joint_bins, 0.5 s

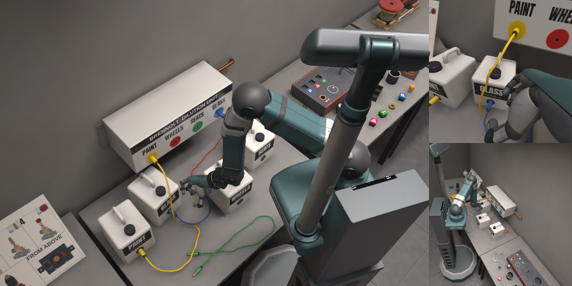R joints -60 54 127 -44 49, 267 435 184, -27 45 -85, 92 39 -9, 35, tips 15 12 111, 15 81 112, 6 43 74. Torso joints 824. Base. Camera -454 564 1469, 58 -18 -79, -30 -95 0

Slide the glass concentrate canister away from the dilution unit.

123 125 125 120 61 93 128 128 128 128 128 128 128 128 128 128 128 128 128
